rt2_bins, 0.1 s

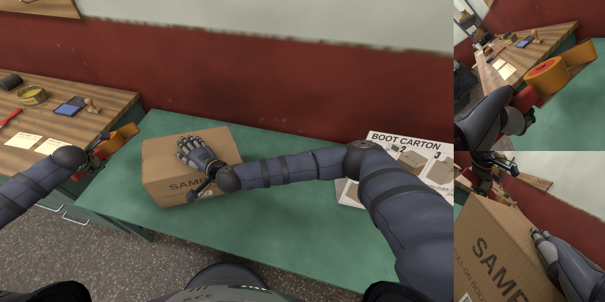R 490 115 909, 34 26 -90, 71 57 43, 29, tips 52 105 74, 26 143 96, 4 154 102, -19 144 97, -40 123 85. L 495 472 882, 11 -8 -99, -58 -81 0, 0, tips 23 -52 112, 21 -42 90, 6 -33 83, -7 -26 77, -18 -27 80. Base. Head 0 52. Camera 124 1 1461, 62 0 -79, 0 -100 0

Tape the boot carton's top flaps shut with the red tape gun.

0 126 133 128 128 128 130 219 128 128 128 128 128 128 128 128 128 128 128 128 128 128 128 123 133 128 128 128 131 255 128 128 128 128 128 128 128 128 128 128 128 128 128 128 128 129 128 126 128 128
